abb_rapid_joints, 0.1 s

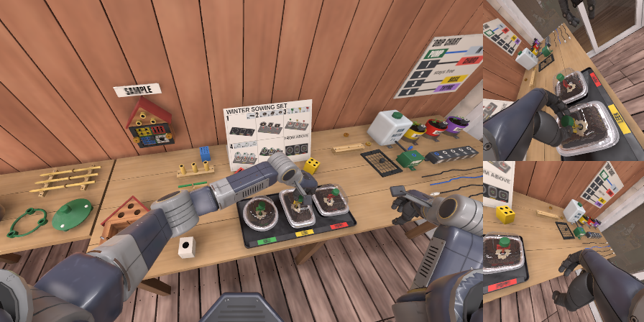R joints 95 23 -53 114 21 -89 3, 363 -480 1013, 0 0 -100, 82 -57 0, 38, tips 15 20 124, 24 73 125, 7 73 125, -10 40 66, -21 39 60. L joints -16 54 -60 57 49 -55 -6, 468 -225 940, -1 0 -100, -38 92 0, 17, tips 15 -29 124, 24 -61 125, 7 -61 125, -10 -42 56, -22 -42 51. Torso joints 690. Base. Head 0 49. Camera 111 -2 1549, 66 0 -75, 0 -100 0
T_ROB_R: MoveAbsJ [95.1,23.1,-52.8,113.7,20.6,-88.9,3.0], vmax, fine, tool0;
T_ROB_R: g_MoveTo 37.8;
T_ROB_R: Set_thumb [15.2,20.5,124.4];
T_ROB_R: Set_index [23.8,73.4,125.5];
T_ROB_R: Set_middle [6.7,73.0,125.4];
T_ROB_R: Set_ring [-9.6,39.9,65.7];
T_ROB_R: Set_little [-21.4,39.0,59.7];
T_ROB_L: MoveAbsJ [-16.3,54.2,-59.7,56.8,48.7,-54.5,-6.1], vmax, fine, tool0;
T_ROB_L: g_MoveTo 17.3;
T_ROB_L: Set_thumb [15.4,-28.8,124.4];
T_ROB_L: Set_index [24.2,-60.7,125.4];
T_ROB_L: Set_middle [6.6,-61.4,125.2];
T_ROB_L: Set_ring [-10.1,-42.2,56.2];
T_ROB_L: Set_little [-21.8,-41.5,50.9];
Set_torso [690.5];
Set_base [0.0,0.0,0.0];
Set_head [-0.1,48.7];

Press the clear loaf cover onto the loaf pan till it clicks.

T_ROB_R: Set_thumb [15.1,20.6,124.4];
T_ROB_R: Set_index [23.8,73.3,125.4];
T_ROB_R: Set_middle [6.6,73.8,125.3];
T_ROB_R: Set_ring [-9.6,39.9,65.8];
T_ROB_R: Set_little [-21.1,39.1,59.2];
T_ROB_L: MoveAbsJ [-16.3,54.2,-59.7,56.7,48.7,-54.5,-6.1], vmax, fine, tool0;
T_ROB_L: g_MoveTo 21.3;
T_ROB_L: Set_thumb [15.6,-27.5,124.3];
T_ROB_L: Set_index [24.2,-63.7,125.4];
T_ROB_L: Set_middle [6.6,-64.4,125.2];
T_ROB_L: Set_ring [-10.6,-41.7,56.8];
T_ROB_L: Set_little [-21.4,-41.5,50.9];
Set_base [0.0,-0.1,0.0];
